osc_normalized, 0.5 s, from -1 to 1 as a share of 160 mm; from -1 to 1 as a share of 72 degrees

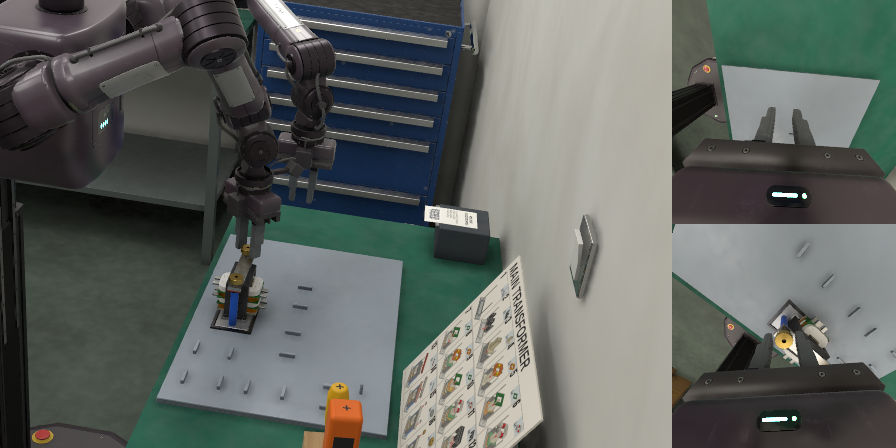R 381 58 117, 0 0 -100, 74 -67 0, 32. L 450 247 147, 0 0 -100, 100 1 0, 24. Base. Camera 618 -1462 975, -5 89 -46, 99 11 12

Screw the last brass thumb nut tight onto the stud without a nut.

[0.002, 0.000, 0.000, 0.004, 0.000, 0.773, 0.42, 0.000, 0.000, 0.000, 0.000, 0.000, 0.000, 0.56, 0.000, 0.000, 0.000]
